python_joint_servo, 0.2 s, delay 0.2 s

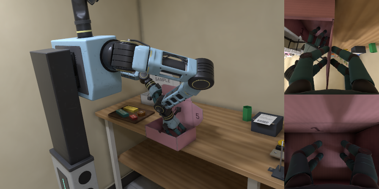R joints 70 40 -123 111 -156 59 13, 407 -151 827, 42 1 -91, 0 -100 -1, 44, tips 19 -30 131, 19 30 131, -19 30 131, -19 -31 131. L joints 64 34 -92 89 112 -36 -147, 459 -40 955, -1 -77 -63, 100 1 -3, 2, tips 19 6 130, 19 -12 130, -19 -18 128, -19 3 129. Torso joints 812. Base. Camera -396 -862 1410, 61 73 -31, 74 -66 -10
right.servo_j([1.222, 0.705, -2.138, 1.945, -2.720, 1.022, 0.224])
right.gripper.move(0.044)
right.move_thumb(0.019, -0.030, 0.131)
right.move_index(0.019, 0.030, 0.131)
right.move_middle(-0.019, 0.030, 0.131)
right.move_ring(-0.019, -0.031, 0.131)
left.servo_j([1.114, 0.588, -1.606, 1.556, 1.951, -0.626, -2.571])
left.gripper.move(0.002)
left.move_thumb(0.019, 0.006, 0.130)
left.move_index(0.019, -0.012, 0.130)
left.move_middle(-0.019, -0.018, 0.128)
left.move_ring(-0.019, 0.003, 0.129)
torso.move(0.812)
base.move(0.000, 0.000, 0.000)

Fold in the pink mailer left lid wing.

right.servo_j([1.221, 0.704, -2.138, 1.944, -2.721, 1.022, 0.224])
right.gripper.move(0.046)
right.move_thumb(0.019, -0.031, 0.131)
right.move_index(0.019, 0.031, 0.131)
right.move_middle(-0.019, 0.031, 0.131)
left.servo_j([1.150, 0.677, -1.633, 1.653, 1.907, -0.639, -2.492])
left.gripper.move(0.042)
left.move_thumb(0.019, 0.028, 0.131)
left.move_index(0.019, -0.031, 0.131)
left.move_middle(-0.019, -0.043, 0.131)
left.move_ring(-0.019, 0.032, 0.130)
